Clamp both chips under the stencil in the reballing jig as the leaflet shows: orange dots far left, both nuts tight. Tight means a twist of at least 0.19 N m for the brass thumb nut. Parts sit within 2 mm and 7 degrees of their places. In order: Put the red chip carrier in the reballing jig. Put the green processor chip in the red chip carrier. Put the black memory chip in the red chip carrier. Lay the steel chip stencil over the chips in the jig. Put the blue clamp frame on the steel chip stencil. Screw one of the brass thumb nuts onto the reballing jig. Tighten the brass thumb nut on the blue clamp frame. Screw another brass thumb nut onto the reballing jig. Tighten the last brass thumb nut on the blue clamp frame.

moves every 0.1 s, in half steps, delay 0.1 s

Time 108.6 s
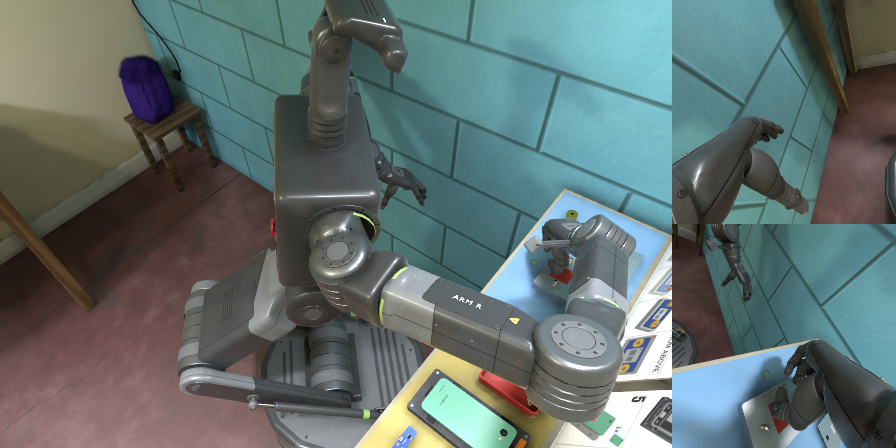C549 R591716404501600502509498600010t518529606i518565608m507543575r490541565l478540559e557644313 L527770501500600500400500492096t515512623i521394624m504394625r487393622l472396602e483669554

R486508509502544500500
R486510507500538500500e503458528
R488512507500532500500e504498506
R492518504500526500500e508530494
R498514502502518500500
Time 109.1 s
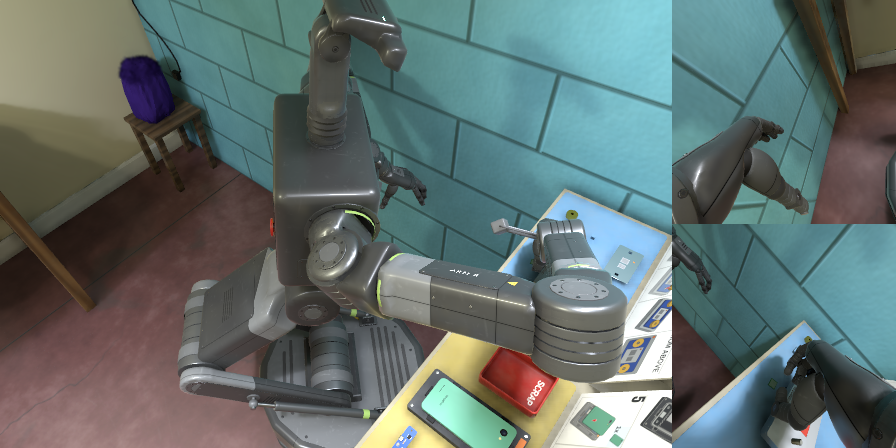C549 R588719407502600502544497590010t518529606i518565608m507543575r490540566l479539560e557631319 L527770501500600500400500492096t515512623i521394624m504394625r487393622l472396602e484669554

R500506500
hold
hold
hold
R500500498
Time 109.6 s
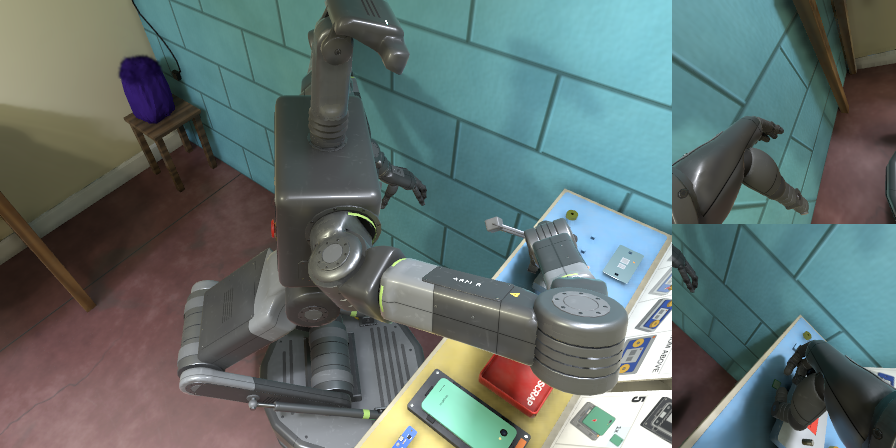C549 R588721408502600503551496586010t518529606i518565608m507543575r490540566l479539560e557636317 L527770501500600500400500492096t515512623i521394624m504394625r487393622l472396602e483669554

R500506500
R500512504e506522500
R500516504e506528496
R502516500e504528494
R500516496e502524494
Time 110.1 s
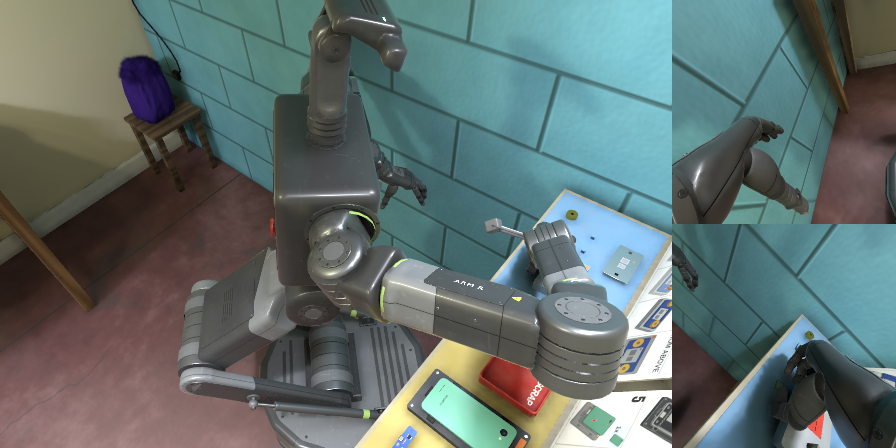C549 R588723409502600503551496586010t518529606i518565608m507543575r490540566l479539560e558639317 L527770501500600500400500492096t515512623i521394624m504394625r487393622l472396602e483668554

R500510498e502516496
R498506498
R498504500
hold
hold
hold
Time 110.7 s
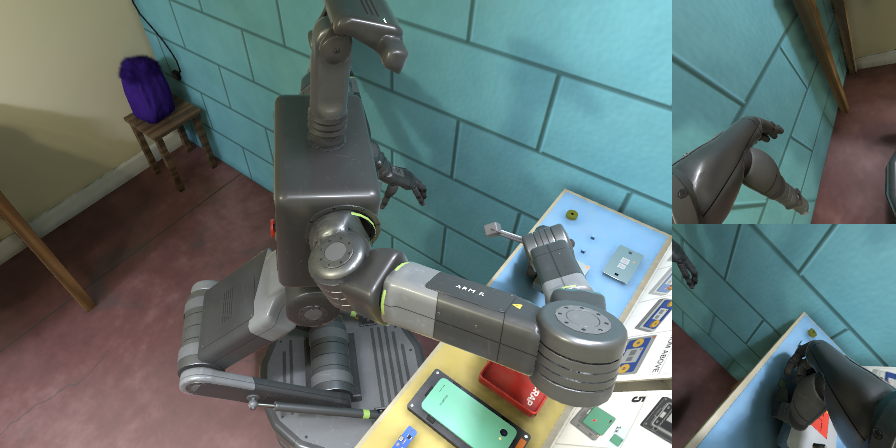C549 R588725408502600503551496586010t517530606i518565608m507543575r490540566l479539560e559642317 L527770501500600500400500492096t515512623i521394624m504394625r487393622l472396602e483669554

Rt500504501i500495500
hold
Ri500495500
R500504498t501502500i501495500
Rt501502500i501495500
Ri501495500
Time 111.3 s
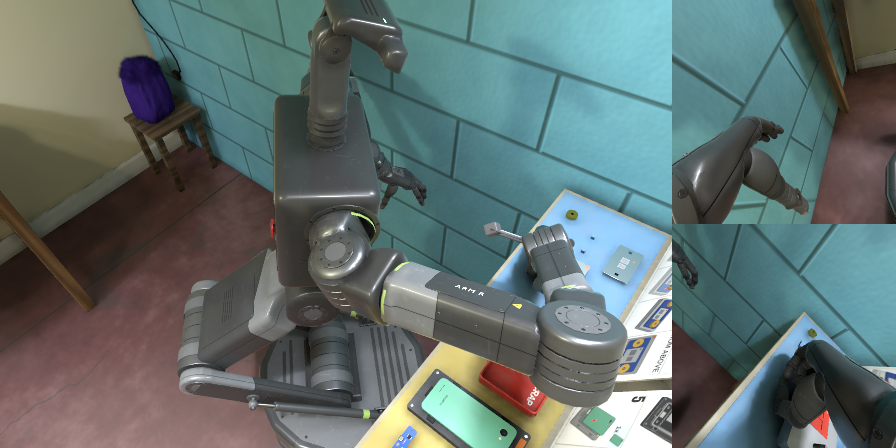C549 R588725408502600503551496586003t517533606i518559608m507543575r490540566l479539560e559642317 L527770501500600500400500492096t515512623i521394624m504394625r487393622l472396602e483669554

Rt500500499i500499499m500500499r500500499
Rt500502499i500497498m500500497r500500497l500500498
hold
Rt501503499i501496498m500500497r500500497l501500497
R496502498m500500497r500500497
R494502500498498500500m500500497r500500497l501501497
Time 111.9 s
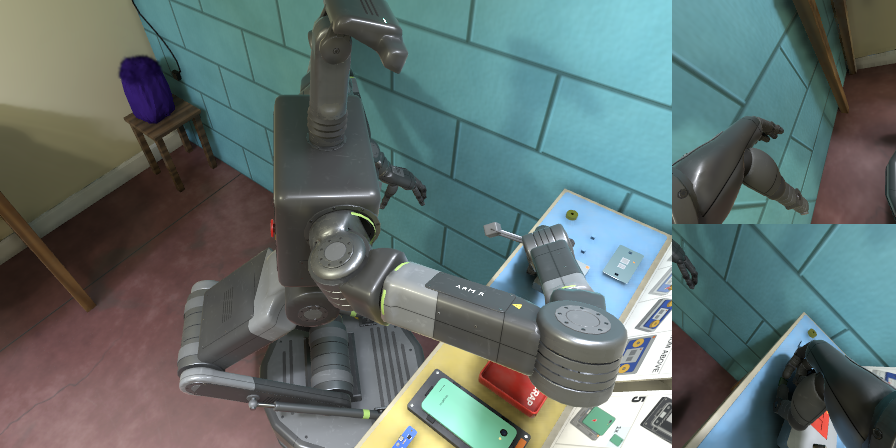C549 R588725409502600503551496586002t517533606i519558608m507543571r490540563l479539557e559642317 L527770501500600500400500492096t515512623i521394624m504394625r487393622l472396602e483669554

R488502505500492500500
R484502507500486500500t500503499m500500497r500500497l500500498
R482504507500474500500m500500497r500501498l500501498
R482504507498464500500
R486502505500460500500i500495498m500501498r500501499l500501499e507472528
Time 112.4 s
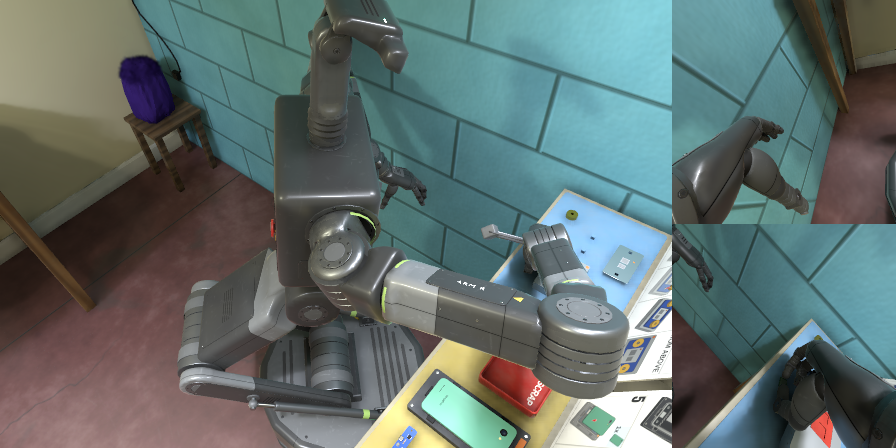C549 R585725410502600503540497591002t517534606i519558608m507543566r490540559l479540553e559640318 L527770501500600500400500492096t515512623i521394624m504394625r487393622l472396602e483669554

R490502505500458500500e504522498
R492502502500454500500r499501499l500501499e501572472
R492504500500452502500e501592472
R492504500500448502500e503588486
R494504500500436502500e510574505
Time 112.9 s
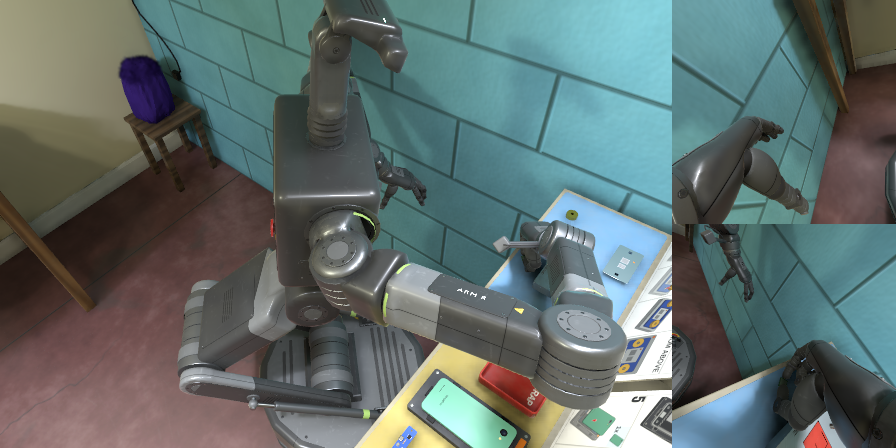C549 R583725411501600503505497600003t517533606i518558608m507544565r490542558l479541552e560646317 L527770501500600500400500492096t515512623i521394624m504394625r487393622l472396602e483669554

R494502500502428502500
R494502502502434502500
R496502502502452500500
R498502500500474500500
R498500498
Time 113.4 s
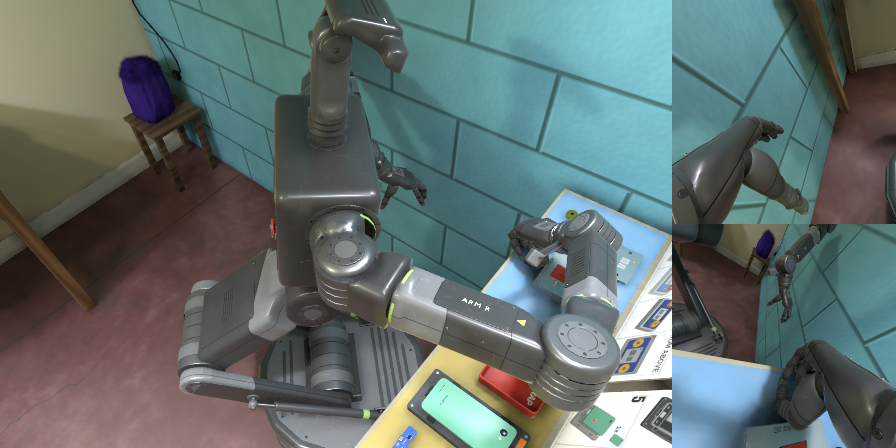C549 R582725411499600504459496591003t518533606i518558608m507544565r490542558l478542552e563659321 L527770501500600500400500492096t515512623i521394624m504394625r487393622l472396602e483669554

R498494498
R498488498
hold
Rt500502499i500498500r500501499
Rt500498501i500502502m500500502r500500502l500499502
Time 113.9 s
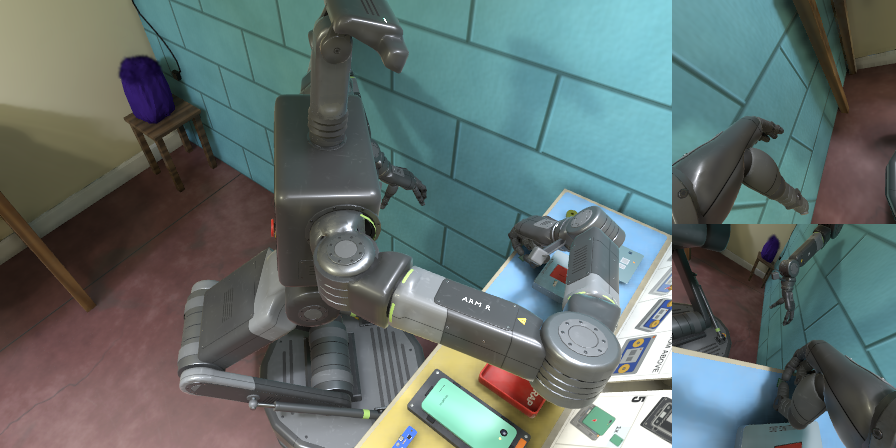C549 R582724411499600503457497590000t518536605i519554606m507544565r490542558l478542552e563659322 L527770501500600500400500492096t515512623i521394624m504394625r487393622l472396602e483669554

Rt500503502i500497502m499499509r500498509l500498508
R500498498i500497501
hold
Rt500505500
Rt500502499i500498499r500501500l501500500
Rt500503497i501496497m500500499r500500498l501500498
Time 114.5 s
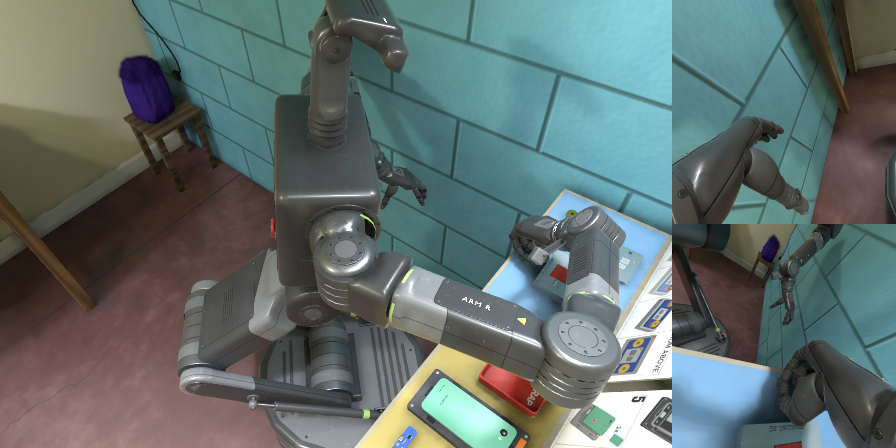C549 R582724411499600503457497590000t518540607i519552608m506543573r490540566l478539560e563659322 L527770501500600500400500492096t515512623i521394624m504394625r487393622l472396602e483669554

R500498500500496500500t500501498i500498498r500500498
R500496500500494500500t500496499i499504499m500501500r500500499l500500499
R500496500500494500500t500492501i499510501m500501502r500500501l500500501
Rt500491502i498511501
Rt500494501m500500501
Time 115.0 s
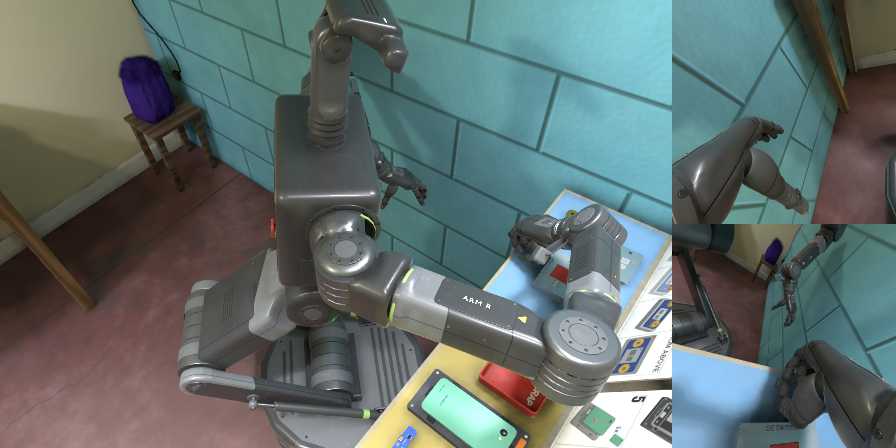C549 R582724411499600503454497589000t517537606i519556607m506544573r490540565l479540559e564659323 L527770501500600500400500492096t515512623i521394624m504394625r487393622l472396602e483669554

hold
Rt500499499
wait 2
R498502498500494500500
R498506498502490500500e505500510
R498508498502490500500
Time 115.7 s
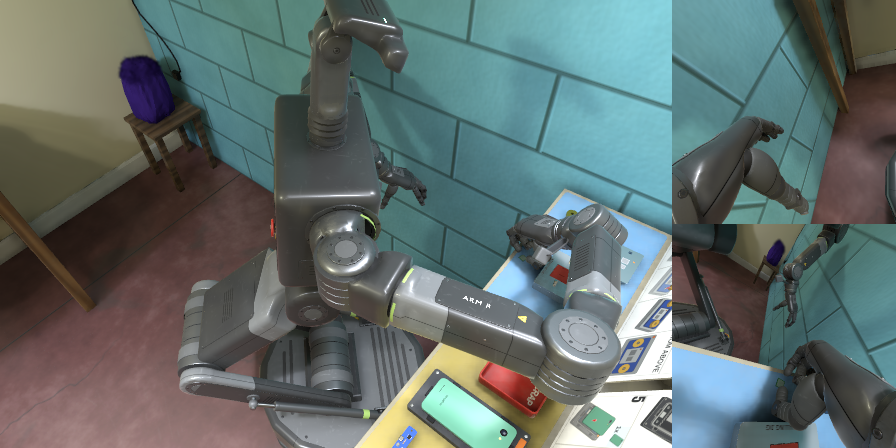C549 R582724411499600503452497587008t517531606i518563608m506544574r490540566l479540559e564659323 L527770501500600500400500492096t515512623i521394624m504394625r487393622l472396602e483669554

R500506498
R500506498
hold
R500502498
Rt500502501i500497500
Rt500505501i501495500
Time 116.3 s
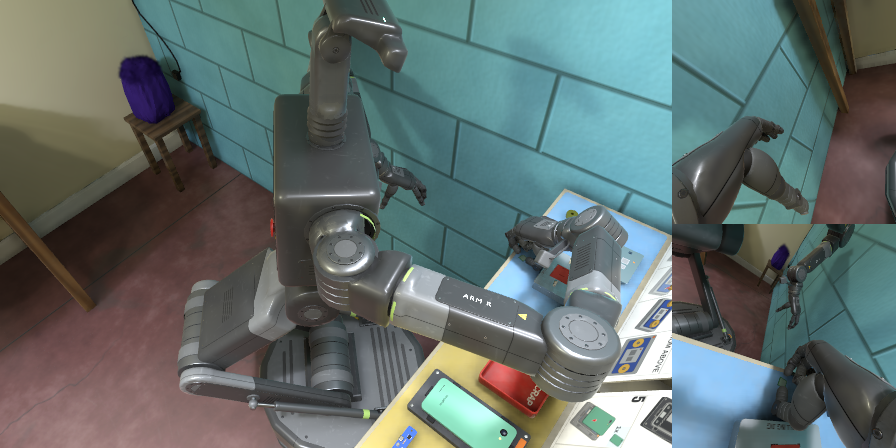C549 R582725411499600504449496586008t517531606i518563608m506544574r490540566l479540559e564660324 L527770501500600500400500492096t515512623i521394624m504394625r487393622l472396602e483669554

Ri501495500
Rt500503500i501495500
Rt500499500i500499500
Rt500499499i500497498m500500499r500500499
Rt500501498i500497498m500500497r500500497l500500497
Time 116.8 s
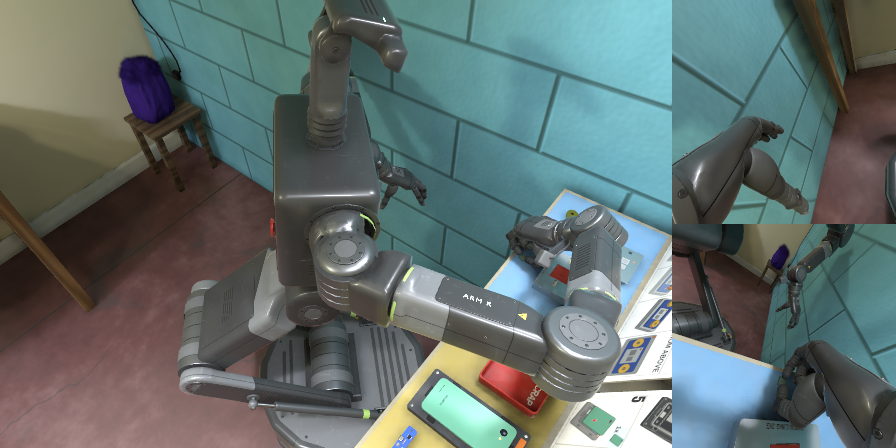C549 R582725411499600504449496586003t517534606i519559608m506544574r490540566l479540559e564660324 L527771501500600500400500492096t515512623i521394624m504394625r487393622l472396602e484669554

hold
R500498498t501503499i501496499m500500497r500500497
R498490498m500500497r500500497l501501498
R498488498
Rt500503499m500500497r500500497l501501498
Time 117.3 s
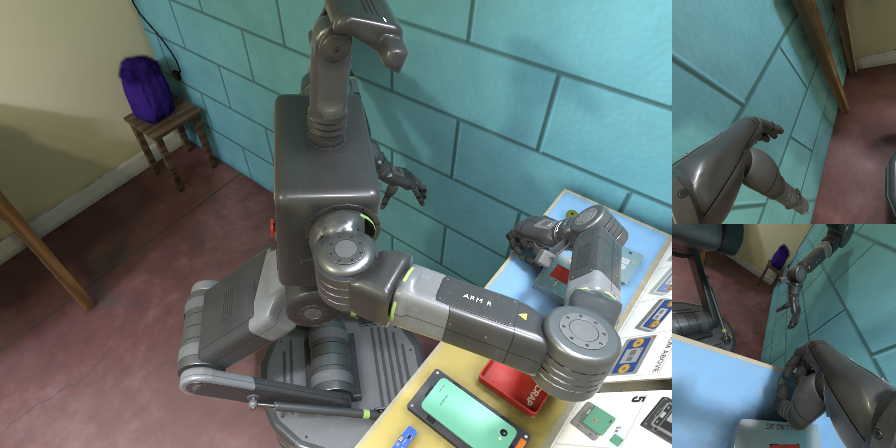C549 R582725411499600504449496586003t518534606i519558608m506544569r490540561l479540556e565660324 L527771501500600500400500492096t515512623i521394624m504394625r487393622l472396602e483669554

hold
Rm500500497r500501498l500500498
Rt500504498i501495498m500500497l500500498
hold
Ri500495498m500501499r500501499
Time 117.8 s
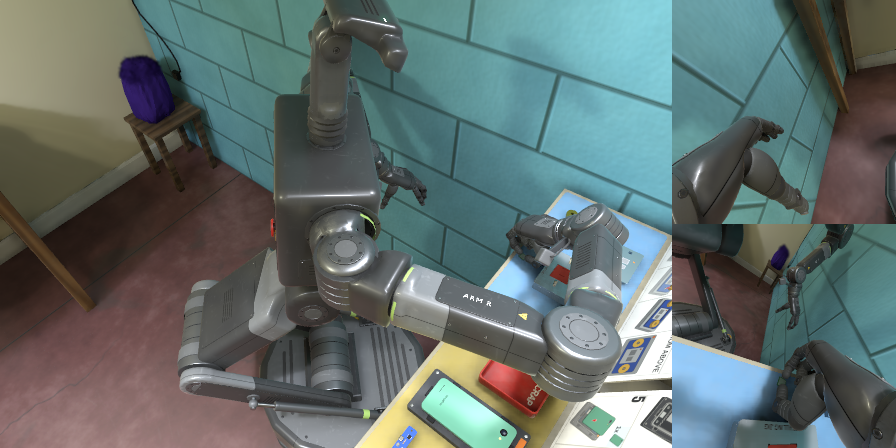C549 R582724411499600504449496586003t518533606i519558608m506544565r490541559l479541553e564659324 L527770501500600500400500492096t515512623i521394624m504394625r487393622l472396602e483669554

R500496498
R500490498
R502480498
R508474492500496500500
R519472481500490500500
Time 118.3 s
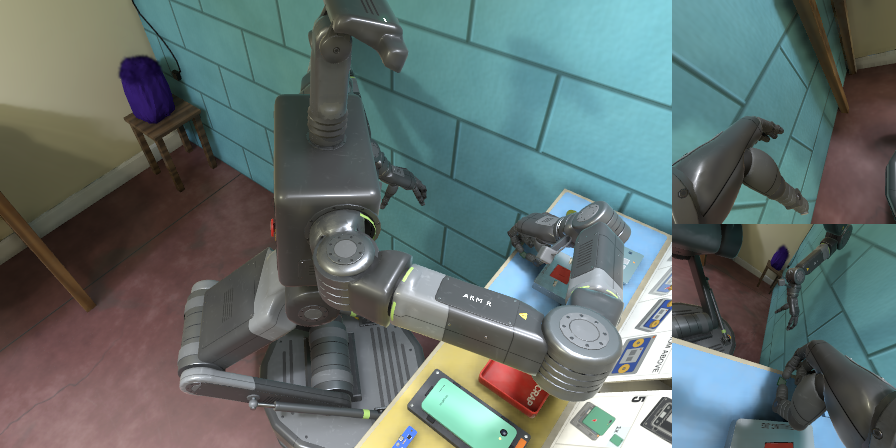C549 R583722411499600504449496586003t518533606i518558609m506545564r490541558l479541552e564659324 L527770501500600500400500492096t515512623i521394624m504394625r487393622l472396602e483669554

R540478462500478500500
R559482447502470502500
R565492443502466502500
R559498447502468502500e514504531
R540504464500478500500
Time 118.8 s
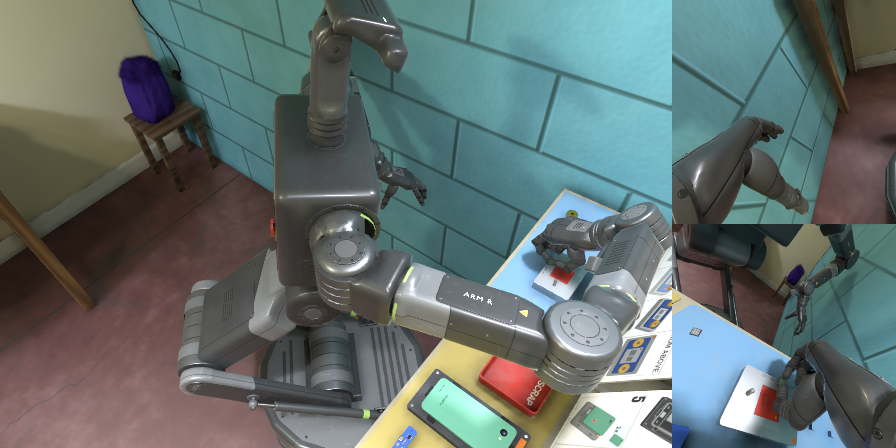C549 R594718401497600504432495573003t518533606i518558609m506545564r490541558l479541552e566659327 L527770501500600500400500492096t515512623i521394624m504394625r487393622l472396602e483669554

R523504479500488500500
R507504490
hold
hold
hold
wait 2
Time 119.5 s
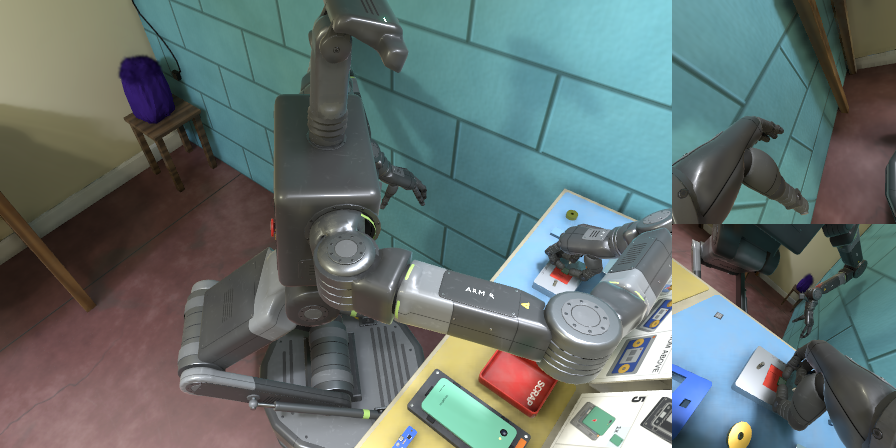C549 R599719397496600504427494568003t518533606i518558609m506545564r490541558l479541552e567660330 L527771501500600500400500492096t515512623i521394624m504394625r487393622l472396602e484669554

hold
R498500500500494500500
R496502500500492500500
R496502500500494500500
hold
hold
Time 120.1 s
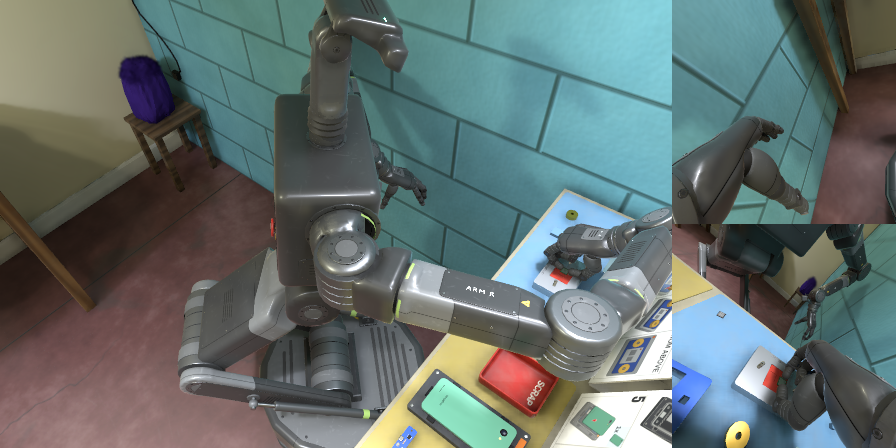C549 R599720397496600504424494565003t518533606i518558609m506545564r490541558l479541552e568660331 L527771501500600500400500492096t515512623i521394624m504394625r487393622l472396602e484669554

hold
hold
Rt499504499i501495497r500501499
hold
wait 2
R498500498
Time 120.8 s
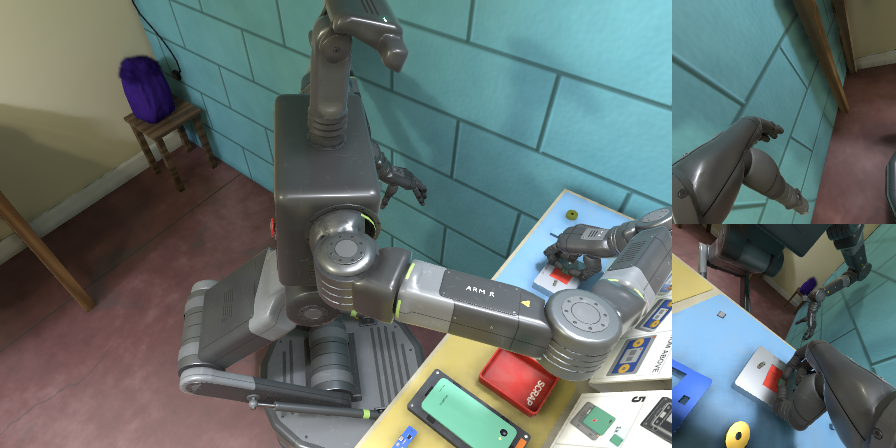C549 R598720397496600504424494565003t517533607i518557608m506545564r490542557l479541552e568660331 L527771501500600500400500492096t515512623i521394624m504394625r487393622l472396602e484669554

hold
hold
hold
hold
hold
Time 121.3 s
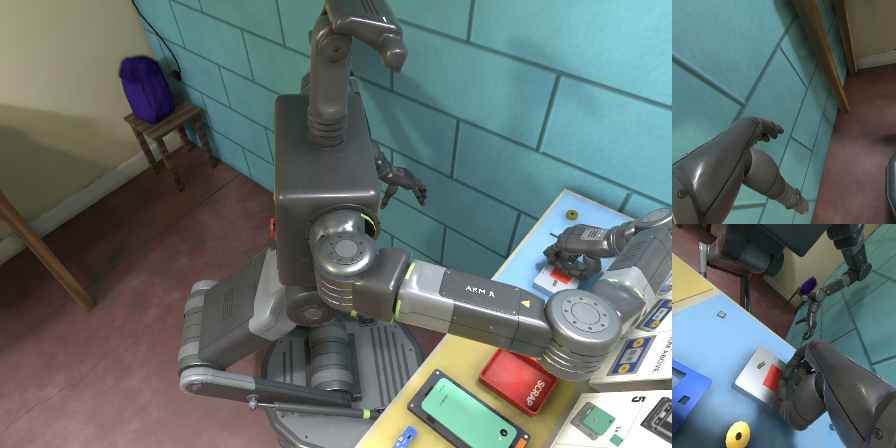C549 R598720397496600504424494565003t517533607i518557608m506545564r490542557l479541552e568660331 L527770501500600500400500492096t515512623i521394624m504394625r487393622l472396602e484669554

hold
hold
R496502502506504496500
R492504504510510491500
R492504504
hold
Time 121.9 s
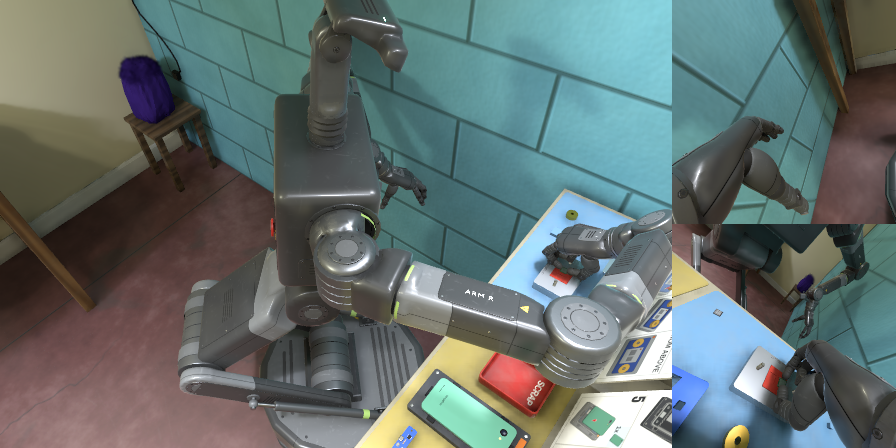C549 R598720398500600508427495568003t516533607i518557608m506545564r490542557l479541552e567660329 L527770501500600500400500492096t515512623i521394624m504394625r487393622l472396602e484669554

hold
hold
hold
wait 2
R500504496492510494500
R500504494483516489500t502505498i501496498
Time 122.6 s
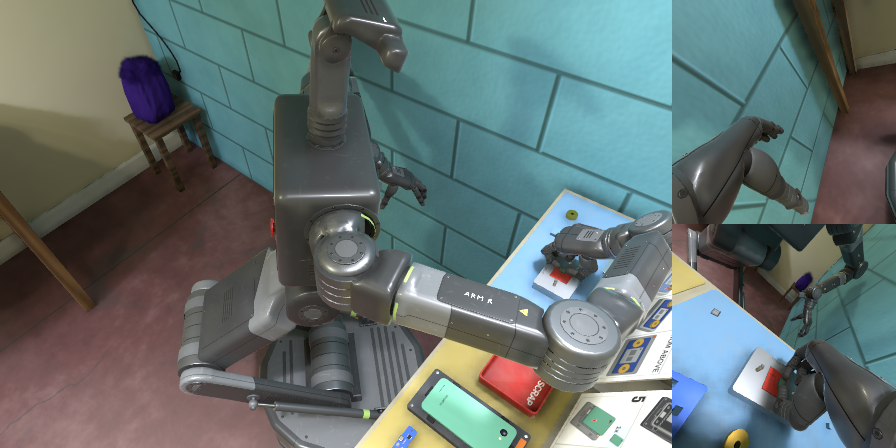C549 R598720399500600508427495568003t516533607i518558608m506545564r490542557l479541552e566661328 L527770501500600500400500492096t515512623i521394624m504394625r487393622l472396602e484669554

R500504494486514491500
hold
hold
hold
hold
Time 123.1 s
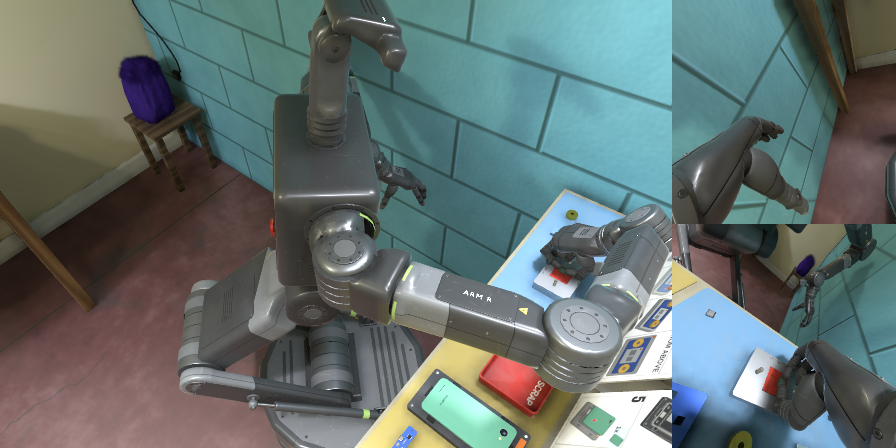C549 R598720398505600500432504574003t518533607i519557607m506545565r490542557l479541552e566658326 L527771501500600500400500492096t515512623i521394624m504394625r487393622l472396602e483669554

R500502496
hold
hold
R500502496491494490500
R500502496485488485500
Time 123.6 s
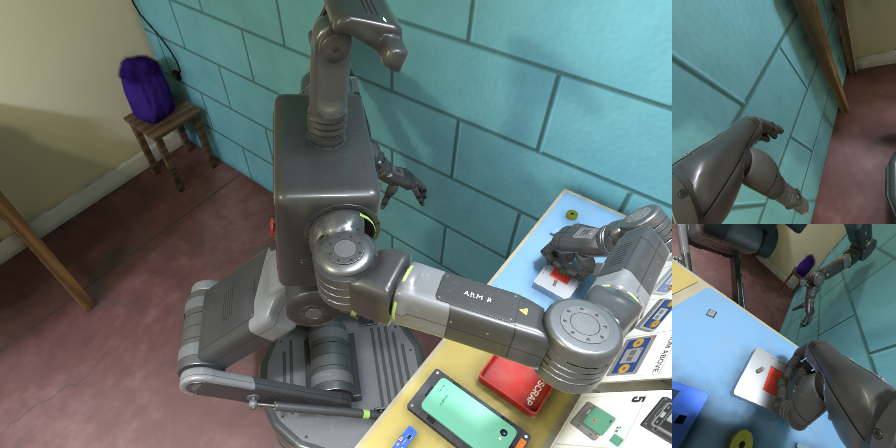C549 R598720398505600500432504574003t518533607i519557607m506545565r490542557l479541552e566658326 L527770501500600500400500492096t515512623i521394624m504394625r487393622l472396602e484669554

R500502496487490487500t500505497i500497500
hold
hold
hold
hold
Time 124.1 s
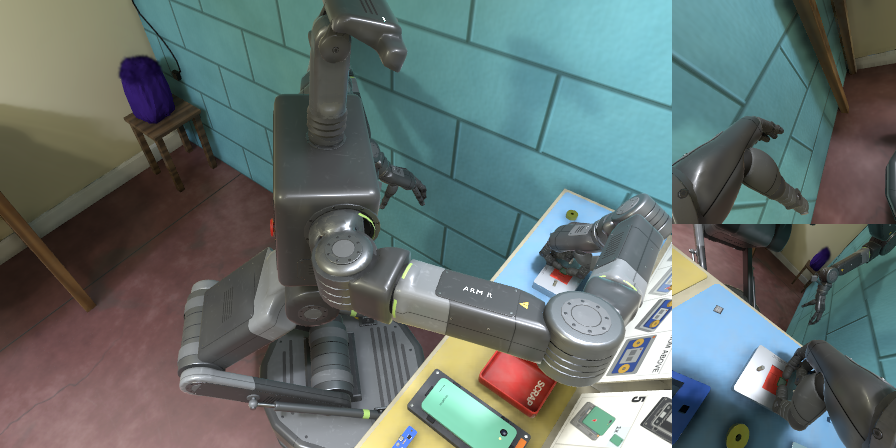C549 R598720397513599494429513569003t518533607i518557607m506545565r490542557l479541552e566656328 L527770501500600500400500492096t515512623i521394624m504394625r487393622l472396602e484669554

hold
hold
R502506496500496498500e502494504
R502508496500494498500
hold
hold
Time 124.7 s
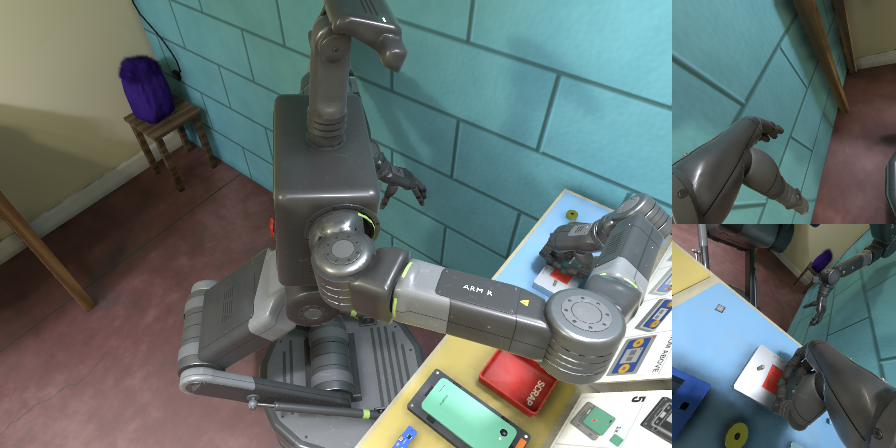C549 R598720397513599494428514568003t518533607i518557607m506545565r490542557l479541552e566655328 L527770501500600500400500492096t515512623i521394624m504394625r487393622l472396602e484669554

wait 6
R502508494
hold
hold
hold
hold
hold
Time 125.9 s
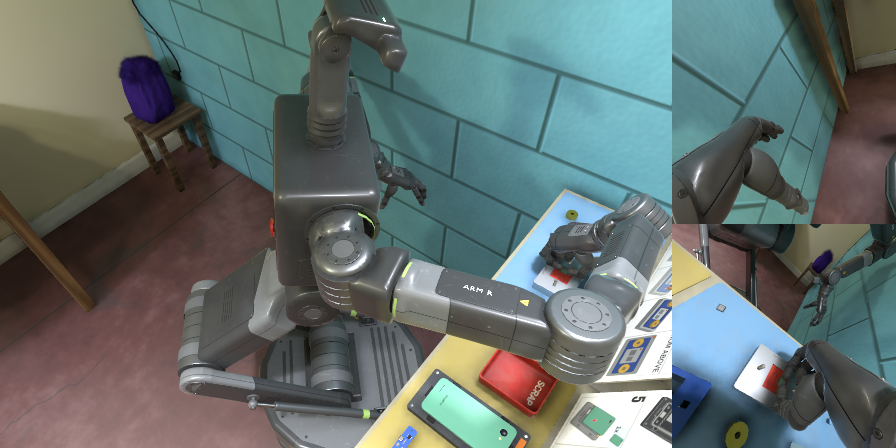C549 R599720397513599495427514568003t518533607i518557607m506545565r490542557l479541552e566655328 L527770501500600500400500492096t515512623i521394624m504394625r487393622l472396602e483669554

hold
hold
R500510494
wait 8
R500512494
hold
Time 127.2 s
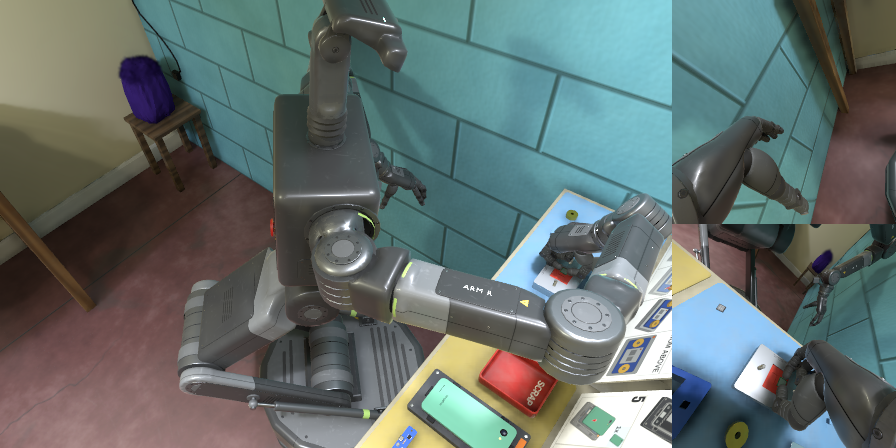C549 R599720397513599495428513568003t518533607i518557607m506545565r490542557l479541552e566655328 L527770501500600500400500492096t515512623i521394624m504394625r487393622l472396602e484669554

hold
Rt500504497i500498500
Rt500502499i500499500
Rt500499500i500501500
Rt500498500
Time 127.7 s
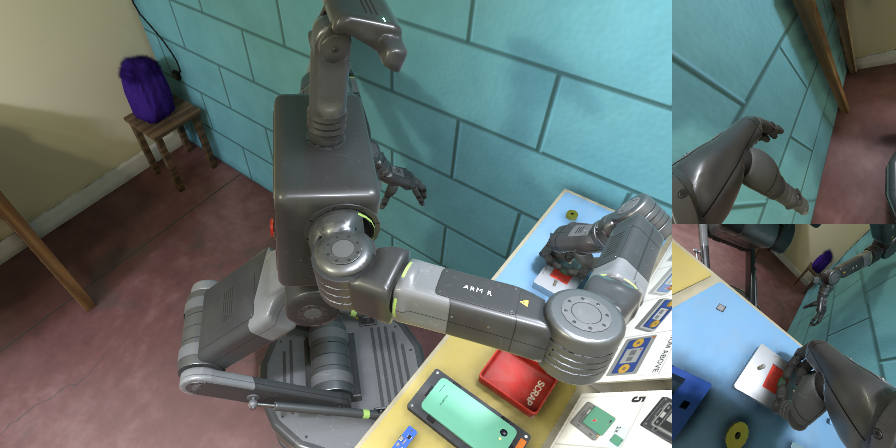C549 R599720397513599495428513568003t518533607i519557606m506545565r490542557l479541552e566655328 L527770501500600500400500492096t515512623i521394624m504394625r487393622l472396602e484669554

Rt500497500i499503501
R500510494t500497500i499504501
Ri499505502
Ri499505502
Ri499505503
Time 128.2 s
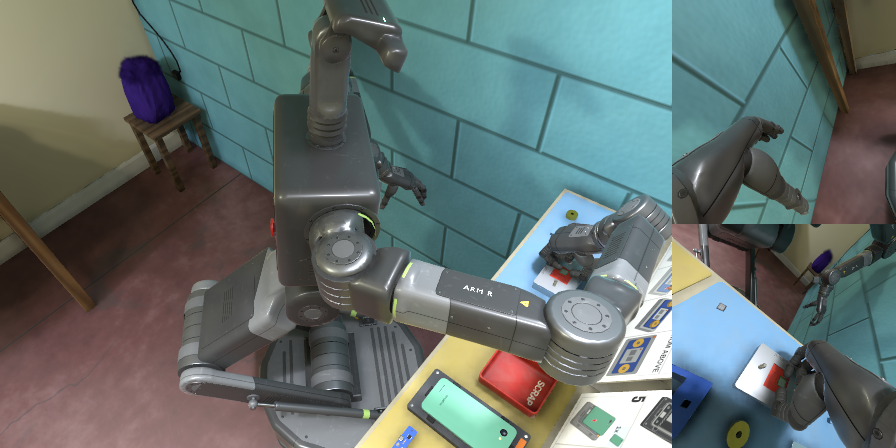C549 R599720397513599495428513568008t518529607i519559605m506545565r490542557l479541552e566655328 L527770501500600500400500492096t515512623i521394624m504394625r487393622l472396602e484669554

Ri499505503
Ri499506503
Ri499506504
Ri499507504
hold
R496502496
R496490496498498500500i498508505
R486480491500496502500
R467474482502492504500
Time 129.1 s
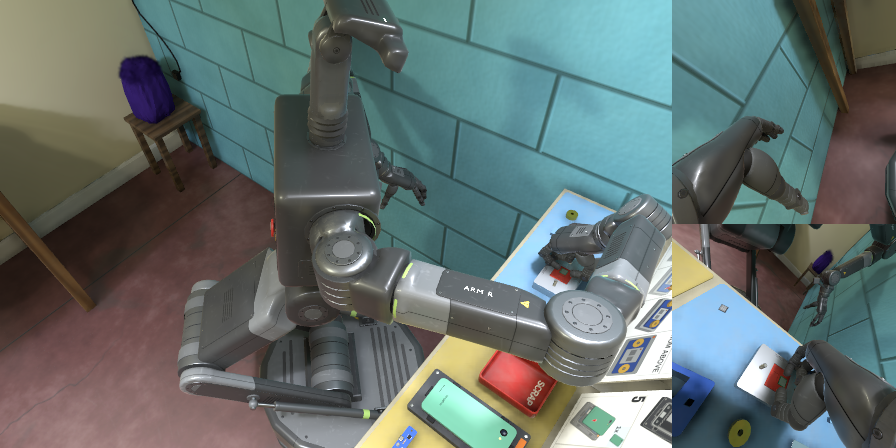C549 R599719396513599494427513567011t518529607i517564609m506545565r490542557l479541552e566655327 L527771501500600500400500492096t515512623i521394624m504394625r487393622l472396602e483669554

R440476467504488506500i500500499m500499503r500499502l500500502
R413482452505482510500i501497498m500499505r500499504l500500503e467494440
R393492443505478514500t500500499m500500506l500499503e458498432
R385504440505476516500m500500506e454506432
R391516446507478516500r500500502l500500502e455514438
